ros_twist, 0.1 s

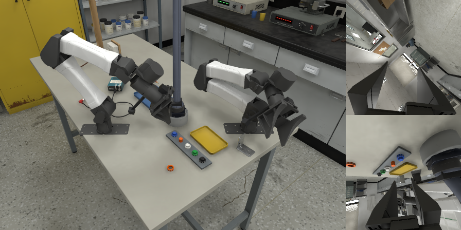R 111 -35 98, 4 73 -68, -100 7 1, 38. L 262 315 129, 97 -3 -22, -11 82 -57, 75. Camera 864 -23 694, -79 1 -61, 1 100 0

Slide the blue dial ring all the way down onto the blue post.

finished: true
